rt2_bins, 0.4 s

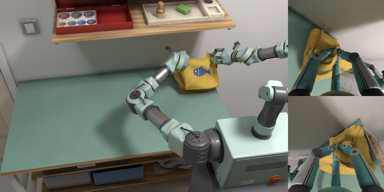R 716 -84 990, 74 43 -52, -45 -26 -85, 3, tips 0 -8 148, 9 7 148, -8 4 148. L 718 83 990, 74 -42 -52, 46 -26 85, 1, tips 0 7 148, 9 -6 148, -7 -5 148. Base. Camera -551 503 1993, 70 -11 -70, -14 -99 1

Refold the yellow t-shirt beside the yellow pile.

0 98 129 139 126 134 130 192 128 128 128 128 128 128 128 128 128 98 130 139 131 133 126 186 128 128 128 128 128 128 128 128 128 128 128 128
